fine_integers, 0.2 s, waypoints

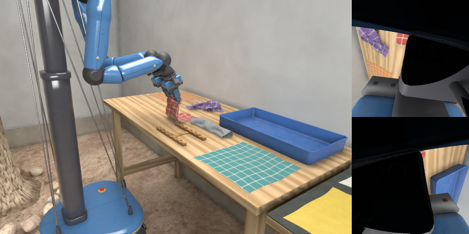R 410 -242 136, 41 4 -91, 91 -1 41, 2. L 412 -144 140, 43 -4 -90, -90 0 -43, 4. Base. Camera -301 -1316 478, 52 79 -32, 84 -54 1
40965,-24190,13565,20019,19999,4717,228,41173,-14367,13974,-19792,20016,-4842,415,0,0,0

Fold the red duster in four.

42102,-24046,12843,20133,19974,4460,0,42064,-14058,13156,-19920,20008,-4562,0,1,-2,1
